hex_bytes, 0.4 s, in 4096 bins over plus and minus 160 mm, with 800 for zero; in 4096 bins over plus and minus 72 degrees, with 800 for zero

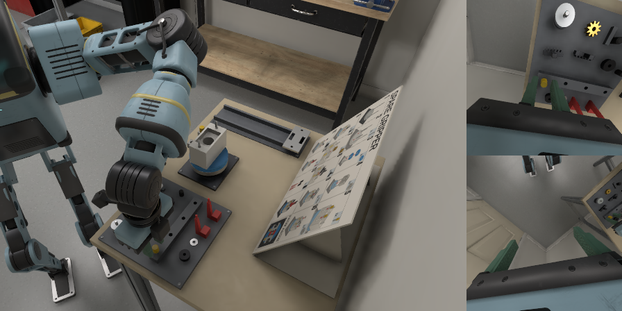R -496 368 273, 0 100 0, 88 0 47, 110. L -150 647 334, 0 100 0, 48 0 88, 25. Base. Camera 1554, 2 74 68, 100 -3 0

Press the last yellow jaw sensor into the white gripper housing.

800800800800800800000800800857800800800C57800800800
